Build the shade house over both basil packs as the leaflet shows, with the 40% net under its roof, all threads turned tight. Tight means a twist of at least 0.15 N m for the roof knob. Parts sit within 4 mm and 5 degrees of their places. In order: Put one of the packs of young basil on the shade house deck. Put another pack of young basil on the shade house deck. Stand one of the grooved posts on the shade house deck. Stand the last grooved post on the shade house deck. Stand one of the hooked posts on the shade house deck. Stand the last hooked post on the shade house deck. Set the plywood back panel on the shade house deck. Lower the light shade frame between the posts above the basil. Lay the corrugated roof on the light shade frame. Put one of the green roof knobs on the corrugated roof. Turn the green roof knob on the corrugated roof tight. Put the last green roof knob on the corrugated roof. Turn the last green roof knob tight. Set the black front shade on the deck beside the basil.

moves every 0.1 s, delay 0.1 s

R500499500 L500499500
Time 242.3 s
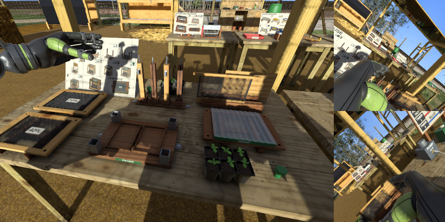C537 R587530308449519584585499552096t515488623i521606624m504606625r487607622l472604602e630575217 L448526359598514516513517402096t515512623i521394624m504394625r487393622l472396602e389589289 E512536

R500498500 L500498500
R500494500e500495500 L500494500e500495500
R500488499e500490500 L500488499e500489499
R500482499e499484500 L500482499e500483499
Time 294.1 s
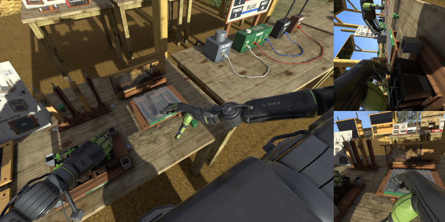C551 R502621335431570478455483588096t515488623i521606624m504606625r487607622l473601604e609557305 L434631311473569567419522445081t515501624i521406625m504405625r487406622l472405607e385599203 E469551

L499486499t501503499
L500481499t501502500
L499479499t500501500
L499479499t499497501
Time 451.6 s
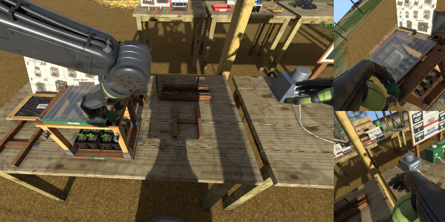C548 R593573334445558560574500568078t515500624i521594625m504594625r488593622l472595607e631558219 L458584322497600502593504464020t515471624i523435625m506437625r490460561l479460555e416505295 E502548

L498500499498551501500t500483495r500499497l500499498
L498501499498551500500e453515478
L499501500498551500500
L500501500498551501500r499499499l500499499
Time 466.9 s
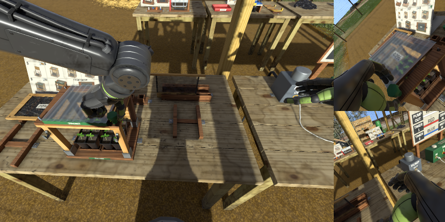C548 R593573334445558560574500568078t515500624i521594625m504594625r488593622l472595607e631558219 L458584322497600502594503467042t515482624i524425625m507424626r490460566l478461559e417506295 E502548

hold
L500499499t500493500i500507500m500508500
Lt500488500i500512500m500513500
Lt500488500i500512500m500513500
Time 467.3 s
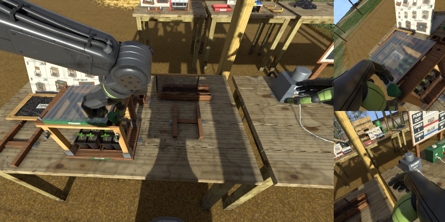C548 R593573334445558560574500568078t515500624i521594625m504594625r488593622l472595607e631558219 L459584322497600502594504467034t515478624i524429626m507429626r490460566l478461559e417506295 E502548

Lt500490500i500506500m500506500
Lt500499499i500502499m500501499
Lt501492497i499504498m499504497r500500499l501500499
Lt501485495i499508497m499508496r500500497l501500497
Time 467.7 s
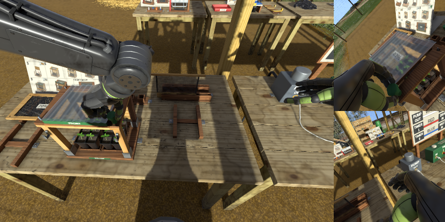C548 R593573334445558560574500568078t515500624i521594625m504594625r488593622l472595607e631558219 L459584322497600502594504467023t515474625i524435626m507436626r490460566l478461559e417506295 E502548

Lt502481494i498510497m499509496
Lr500500497l501500497
Lm500508498r500500497
L498499499500505500500r500500497l501499498
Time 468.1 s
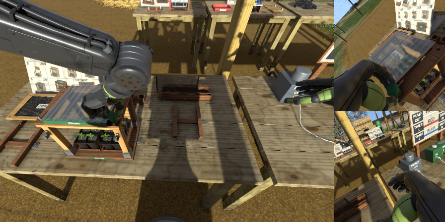C548 R593573334445558560574500568078t515500624i521594625m504594625r488593622l472595607e631558219 L459584322497600502594504467020t515472624i523436625m505437625r490460563l479461556e417506295 E502548

L498499500499523500500t501483495r500500497l500500498e487498492
L498500500498541500500
L498501499498549501500m500507497r500499497l500500498
L498501499498551501500e456512479
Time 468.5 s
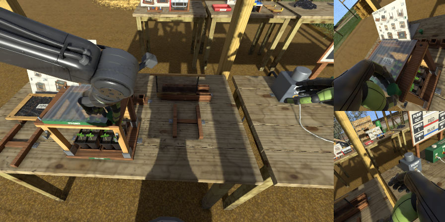C548 R593573334445558560574500568078t515500624i521594625m504594625r488593622l472595607e631558219 L458584322497600501572503431020t516472624i523436625m506438625r490460559l479461553e411506292 E502548

L499501500498551500500
L500501500498551500500t500482495r500499498l500499499e449525471
L500502500498550501500
L500502500498549501500
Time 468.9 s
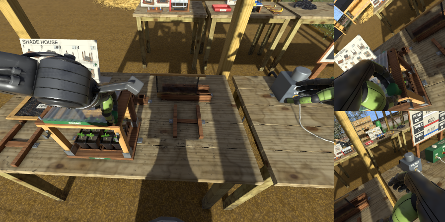C548 R593573334445558560574500568078t515500624i521594625m504594625r488593622l472595607e631558219 L459584323497600502505502400020t515472624i523436625m506438625r490459557l479460552e391514282 E502548

L499502499498545500500r499499499l500499499e468529473
L499502500498542500500
L500502500498540500500
L500502501498539500500e491521497
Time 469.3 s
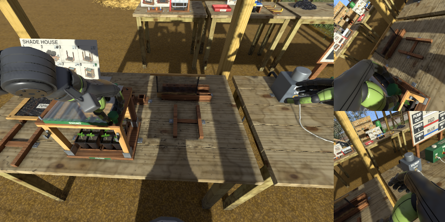C548 R593573334445558560574500568078t515500624i521594625m504594625r488593622l472595607e631558220 L459584323496600503442500419020t515473624i523436625m506438625r490458556l478459551e378525272 E502548

L500502501498540500500e494526505
L500502501497542500500e499529514
L500502500497543501500e505525521
L501502500497545501500
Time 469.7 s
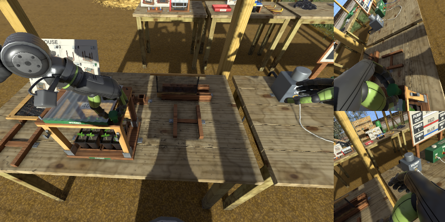C548 R593572334445558560574500568078t515500624i521594625m504594625r488593622l472595607e631558219 L459584324497600503406498467020t515473624i523436625m506438625r490458556l478459551e375535273 E502548

L501501500497549501500
L501501500497551501500
L501501499497552501500e529500536
L501501499497552502500
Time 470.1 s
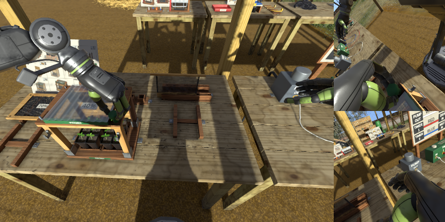C548 R593573334445558560574500568078t515500624i521594625m504594625r488593622l472595607e631558219 L460584324498600503407497538020t515473624i523436625m506439624r490458556l478459551e382540285 E502548

L501501499497551502500t500481494m500505498r500499500
L501500498497551502500e537495530
L501500497498551502500
L500500497498551502500e536492522
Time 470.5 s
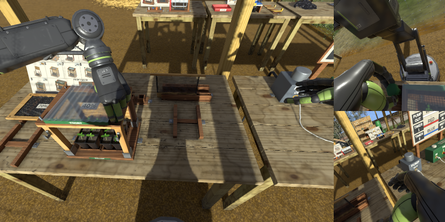C548 R593573334445558560574500568078t515500624i521594625m504594625r488593622l472595607e631558219 L460584323498600502460497592020t515473624i523436625m506438624r490457556l478459551e396539299 E502548

L500500498498551502500e535480516
L500500498499538502500e527477509
L499500499499517502500
L499500499
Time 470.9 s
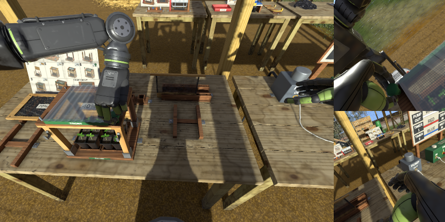C548 R593573334445558560574500568078t515500624i521594625m504594625r488593622l472595607e631558219 L460584323498600502520498598020t515472624i523436625m506438624r490457556l478459551e408532305 E502548

hold
Lt499482495i499509498m500505499
Lt500491498i500504499m500503499
Lt501500500i500499500m500500499
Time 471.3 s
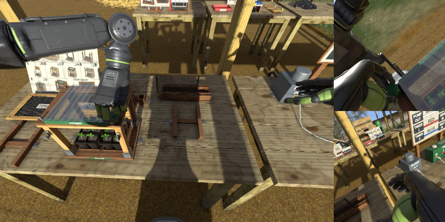C548 R593573334445558560574500568078t515500624i521594625m504594625r488593622l472595607e631558219 L460584323497600502521499598020t514472624i524436625m506438625r490457556l478459551e410532305 E502548

Lt501502500i500498500m500498500
Lt500504500i499496500m500496500
Lt500510500i500490500m500489501r500502502l500501502
Lt500508500i500489500m500489501r500501504l500501503
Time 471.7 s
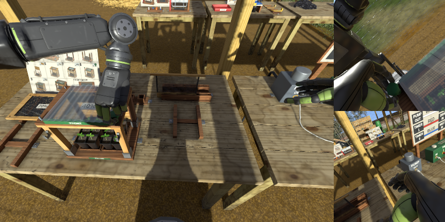C548 R593573334445558560574500568078t515500624i521594625m504594625r488593622l472595607e631558219 L460585323497600502521499598028t515476624i523432625m506434624r490457556l478459551e410532305 E502548

Lt500504500i500494500r500503504l501502506
Li500499500r500501505l501500504
Lr500500504l500500502
Lr500500504l500500502
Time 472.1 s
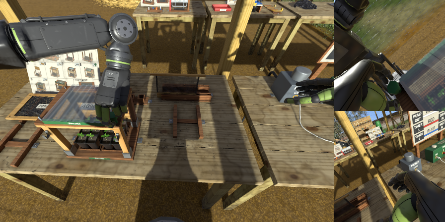C548 R593573334445558560574500568078t515500624i521594625m504594625r488593622l472595607e631558219 L460585323497600502521499598043t515482624i524424625m506425625r490460562l478460556e410532305 E502548

L498499499501487499500r500500502
L498499500502466499500r500500502e482499490
L498499501502453499500r500500502l501500502
L498499500502449498500e468501480
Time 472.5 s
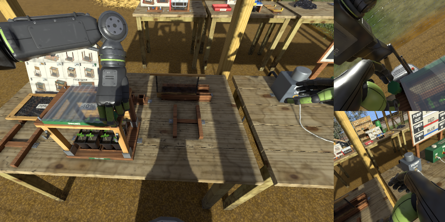C548 R593573334445558560574500568078t515500624i521594625m504594625r488593622l472595607e631558219 L460584323497600502488497599042t515482624i524424625m506424625r490460565l478461558e406531303 E502548

L497499500502449498500
L497499500502449498500e465500471
L498500499502449498500
L498499499502449498500
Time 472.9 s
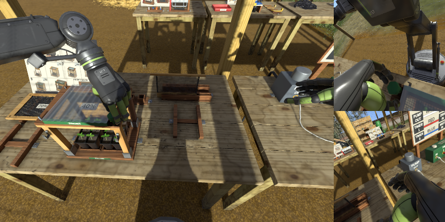C548 R593573334445558560574500568078t515500624i521594625m504594625r488593622l472595607e631558219 L460584324497600502423496563042t515482624i524424625m506424625r490460566l479461559e392532293 E502548

L498499499502449498500e471498464
L498499499502449499500
L498499498502452499500
L498499498502456498500e487494474
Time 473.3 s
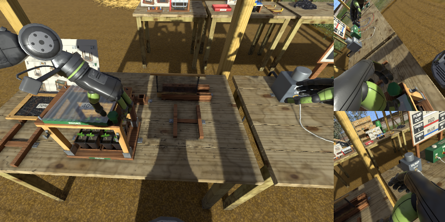C548 R593572334445558560574500568078t515500624i521594625m504594625r488593622l472595607e631558219 L459584324496600502400496492042t515482624i524424625m506424625r490460566l479461559e380531279 E502548

L499499499502458498500
L499498498502460499500
L499499498501462499500e499494495
L499499498501461499500e502502505
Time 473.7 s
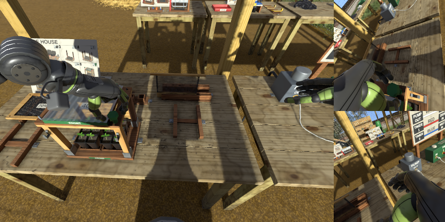C548 R593572334445558560574500568078t515500624i521594625m504594625r488593622l472595607e631558219 L459584324497600502423499436042t515482624i524424625m506424625r490460566l479461559e376528270 E502548

L499499499501459500500e506507516
L499499499502457500500e512502524
L499499499502454499500
L500499499502452499500
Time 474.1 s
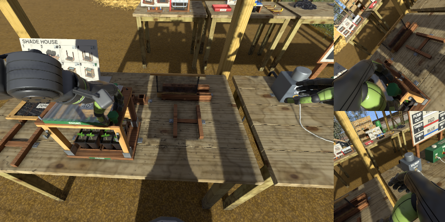C548 R593572334445558560574500568078t515500624i521594625m504594625r488593622l472595607e631558219 L459584323497600502474501403042t515482624i524424625m506424625r490460566l479461559e378529275 E502548

L500499498502450500500e543470536
L500499498502449500500e552467533
L500498499502448500500
L499498498502448500500e550480525
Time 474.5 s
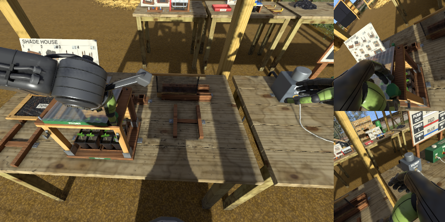C548 R593573334445558560574500568078t515500624i521594625m504594625r488593622l472595607e631558219 L459584323498600502546503411042t515482624i524424625m506424625r490460566l479461559e395518289 E502548

L499499498501448500500e549476516
L499499498501450500500e547473507
L500498498501467500500
hold
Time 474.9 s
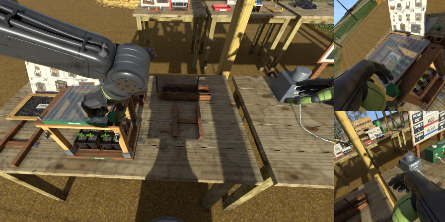C548 R593573334445558560574500568078t515500624i521594625m504594625r488593622l472595607e631558219 L459584322497600502594504465042t515482624i524424625m506424625r490460566l479461559e415508296 E502548

hold
hold
hold
hold
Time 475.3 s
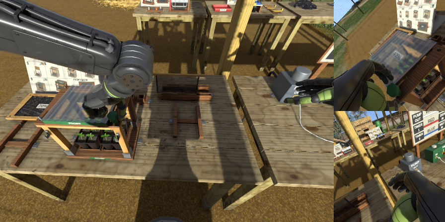C548 R593573334445558560574500568078t515500624i521594625m504594625r488593622l472595607e631558219 L459584322497600502595504469042t515482624i524424625m506424625r490460566l479461559e418507297 E502548

Lt500489500i500511500m501511500
Lt500488500i500512500m501512500
Lt500488500i500513500m500513500
Lt500496500i500506500m500506500
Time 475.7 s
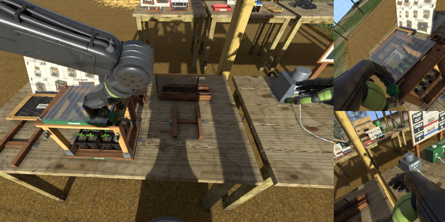C548 R593573334445558560574500568078t515500624i521594625m504594625r488593622l472595607e631558219 L459584322497600502595504469024t515473625i524434626m507434626r490460566l479461559e417507297 E502548

Lt501493498i499503499m499503498r500500499
Lt502482494i499506497m499507496r500500497l500500497
Lt503473490i498511495m499511494
Lt502476491i498512496r500500497
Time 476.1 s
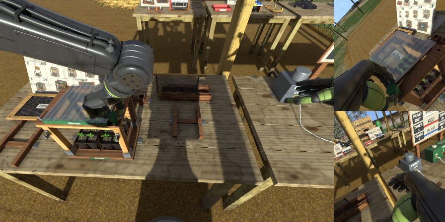C548 R593573334445558560574500568078t515500624i521594625m504594625r488594622l472595607e631558219 L459584322497600502595503469021t515471624i524436625m506436625r490460564l479460558e418507297 E502548

Lt502475491i498514496m500513495r500500497l501499498
L498499499l501499498
L498499499500509500500r500500497l501499498
L498500499499529500500l500500498e483498490
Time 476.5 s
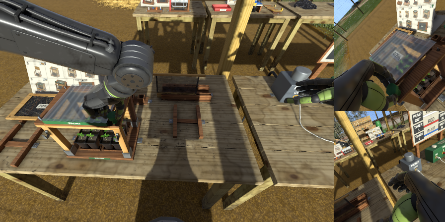C548 R593573334445558560574500568078t515500624i521594625m504594625r488593622l472595607e631558219 L459584322497600502594504467020t515471624i524436625m506436625r490460561l479460555e417507297 E502548

L497500499498545500500r500499497l500500498
L496501499498550501500
L497501499498551501500r500499498l500499498e455513478
L498501500498551501500
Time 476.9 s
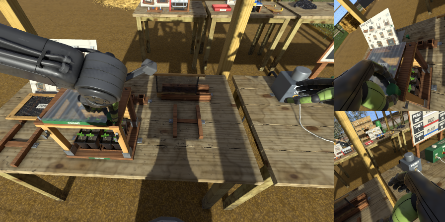C548 R593572334445558560574500568078t515500624i521594625m504594625r488593622l472595607e631558219 L459584323497600502555503416020t515471624i524436625m506436625r490459558l479459553e405508291 E502548

L499502500498551501500r500499498
L499502500498550500500e454531468
L499502500498548500500
L499502500498545500500
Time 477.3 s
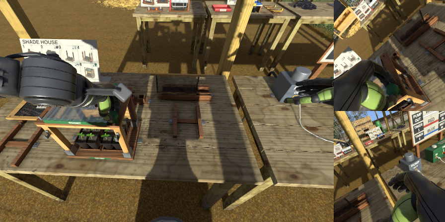C548 R593573334445558560574500568078t515500624i521594625m504594625r488593622l472595607e631558219 L459584323497600502483501402020t515471624i524436625m506436625r490458556l478458551e385519279 E502548

L499502500498542500500
L499502501498540500500e489516489
L499502501498539500500e493515496
L500502501498539501500e497520507
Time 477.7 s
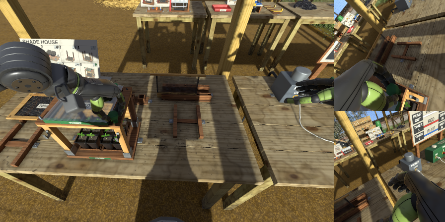C548 R593573334445558560574500568078t515500624i521594625m504594625r488593622l472595607e631558220 L459584323497600503428500431020t516471624i524437625m506437625r490458556l478458551e376528270 E502548

L500502501498541501500
L500502501497543501500
L501502501497546501500t499474491m500510496r499499499
L501502501497549501500
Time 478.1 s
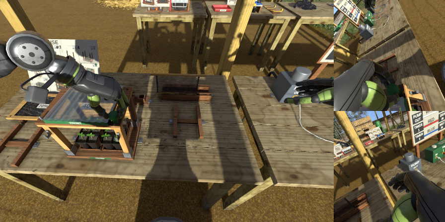C548 R593573334445558560574500568078t515500624i521594625m504594625r488593622l472595607e631558220 L459584324497600503401497485019t518472624i524437625m506438625r490458556l478458551e376535275 E502548

L501502501497552501500e525501535
L501502501497552501500
L502501500497551502500t496474490e534499536
L502501500498551502500
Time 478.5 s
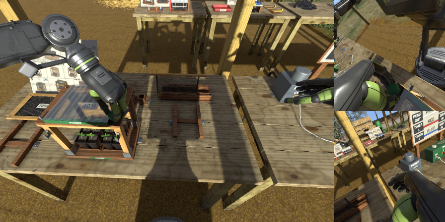C548 R593573334445558560574500568078t515500624i521594625m504594625r488593622l472595607e631558220 L460584324498600503418497557019t519472625i524436625m507438625r490457556l478458551e386536289 E502548

L501501500498552502500e537499531
L501501500498552502500
L501501499498552502500t493475490e536497523
L500501499498551502500e535484516
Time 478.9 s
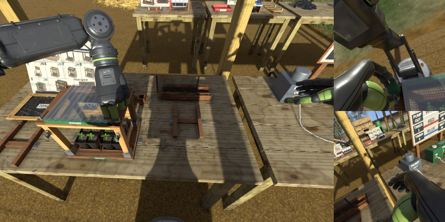C548 R593573334445558560574500568078t515500624i521594625m504594625r488593622l472595607e631558219 L460584323498600503480497598019t520470624i524434626m507438625r490457556l478458551e400536301 E502548

L500500499498535502500e525482508
L498500500499515502500t500479492i497519494m500506497
Lt509484495i497517495m499507497
Li498517495
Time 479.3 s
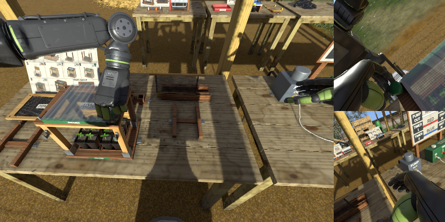C548 R593573334445557560574500568078t515500624i521594625m504594625r488593622l472595607e630558220 L460584323498600502522499598002t506457619i524435626m506445622r490457556l478458551e409530306 E502548

hold
Lt510494499i498512497m500500499r500500501l500500501
L496501502t507509503i499501499m501490502r501503503l501502503
Lt505521504i500492499m501482503r500502506l501503505
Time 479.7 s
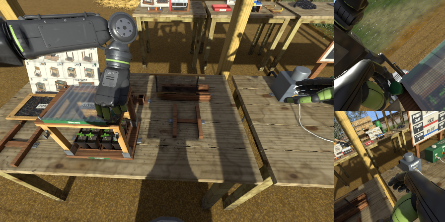C548 R593572334445558560574500568078t515500624i521594625m504594625r488593622l472595607e630558220 L460584323498600502522499598003t507458620i524435626m506445622r490458556l478459552e409530306 E502548

Lt505524504i500490499m500482503r500501508l501502506
Lt508520502i499491499
Lt505508501i499496500r500500504l500500503
Lt503501500
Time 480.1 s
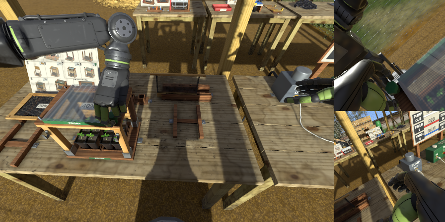C548 R593572334445558560574500568078t515500624i521594625m504594625r488593622l472595607e631558219 L460585323497600502522499598043t514483624i524424625m506426625r490460565l479461558e410530305 E502548

Lt500498500i500501500
Li500501500
hold
hold
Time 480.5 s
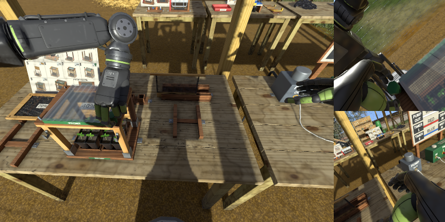C548 R593572334445558560574500568078t515500624i521594625m504594625r488593622l472595607e631558219 L460584323497600502522499598042t515482624i523425625m506425625r490460566l479461559e410530305 E502548

L498499499500499500500
L498499499501486499500
L497499499501470499500e482501491
L495499499501461499500
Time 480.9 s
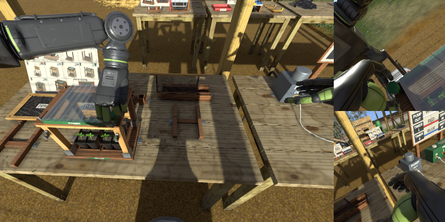C548 R593573334445558560574500568078t515500624i521594625m504594625r488593622l472595607e631558219 L460584323497600502507498600042t515482624i523425625m506425625r490460566l479461559e408531304 E502548

L494498499502461499500e474498483
L496498499501473499500
L499498499500489499500
L500499499
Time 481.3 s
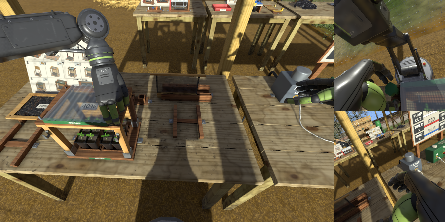C548 R593572334445558560574500568078t515500624i521594625m504594625r488593622l472595607e632558219 L459584323497600502461497592042t515482624i523425625m506425625r490460566l479461559e399530299 E502548

hold
hold
hold
hold
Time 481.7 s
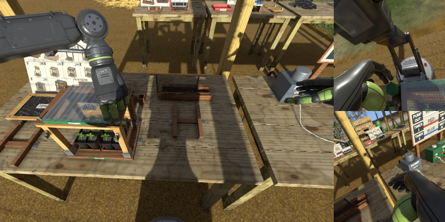C548 R593573334445558560574500568078t515500624i521594625m504594625r488593622l472595607e631558219 L459584323497600502461497592042t515482624i523425625m506425625r490460566l479461559e398531298 E502548

L498499498
hold
hold
Lt500497500i500503500m500504500
Lt500488500i500511500m500512500
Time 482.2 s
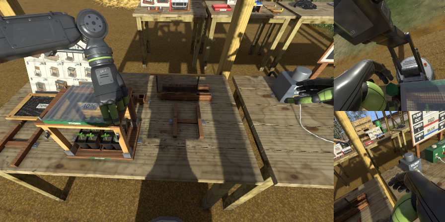C548 R593573334445558560574500568078t515500624i521594625m504594625r488593622l472595607e631558219 L458584323497600502461497592042t515482624i523425625m506425625r490460566l479461559e398531298 E502548

Li500511500m500512500
Lt500489500i500512500m500511500
L498500499t500499499i500500499m500502498
Lt501491496i499502498m500505496r500500498l500499498
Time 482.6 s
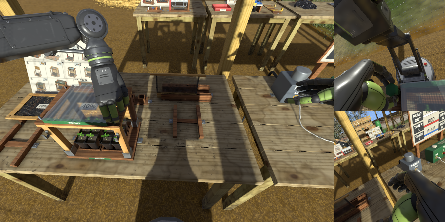C548 R593573334445558560574500568078t515500624i521594625m504594625r488594622l472595607e631558219 L459584323497600502461497592022t515472625i524435626m506434627r490460566l479461559e398531298 E502548

Lt502481493i498506497m500509495r500500497l501500497
Lt502479492i499509497m500511495r500500497l501499497
Lt502479493i499511497m500513495r500500497l501499497
Lr500500497
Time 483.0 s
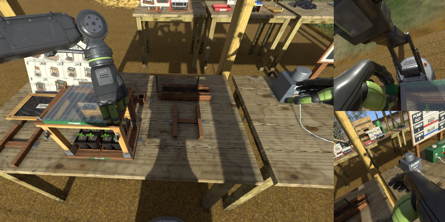C548 R593573334445558560574500568078t515500624i521594625m504594625r488593622l472595607e631558219 L458584323497600502461498592021t516470623i523435624m506434625r490460563l479461557e398531298 E502548

Lr500500497l500500498
Lr500500497l500500498
Lt501482494i498509498m499512496l500500498
Lt501480493i498510497m499513495r500499497l500499498
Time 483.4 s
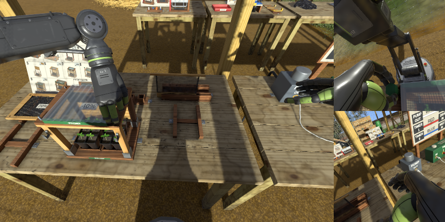C548 R593573334445558560574500568078t515500624i521594625m504594625r488593622l472595607e631558219 L458584323497600502461497592020t516470623i524435625m506434625r490460560l479460554e398531298 E502548

L498499499501501500500
L499499499500509500500t501481494i499509497m500512496l500499499
L499498499499520500500r500499499l500499499
L499499498499526501500t501479493i499510497m500512495
